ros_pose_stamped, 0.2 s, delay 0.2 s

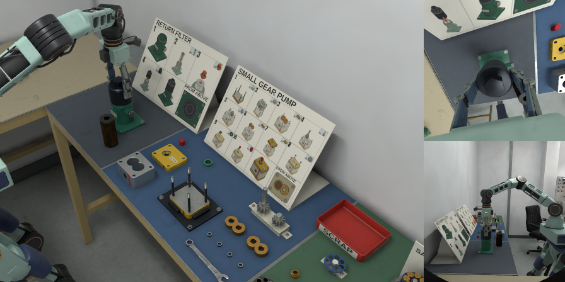R 576 47 151, 0 2 -100, -1 -100 -2, 82. Base. Camera -114 -1197 1080, 51 56 -65, 74 -67 0
pose: {position: {x: 0.5764, y: 0.0470, z: 0.1512}, orientation: {x: -1.000, y: 0.005, z: 0.000, w: 0.008}}
gripper: {position: 0.0816}
base: {forward: 0.0000, left: 0.0000, turn_left: 0.000}

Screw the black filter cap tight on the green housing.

pose: {position: {x: 0.5764, y: 0.0470, z: 0.1510}, orientation: {x: -1.000, y: 0.023, z: 0.000, w: 0.007}}
gripper: {position: 0.0717}
